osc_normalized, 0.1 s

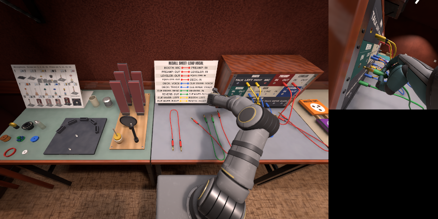R 593 -293 132, 42 -49 -76, -17 -87 47, 2, tips 14 28 90, 16 47 92, 5 38 52. Base. Head 0 49. Camera 18 158 709, 66 0 -75, 0 -100 0

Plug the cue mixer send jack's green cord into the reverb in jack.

[0.002, 0.000, 0.002, 0.000, -0.017, 0.000, 1.00, 0.000, 0.000, 0.000, 0.000, 0.000, 0.000, 0.000, 0.000, 0.000, 0.000, 0.000, 0.000, 0.000, 0.000]
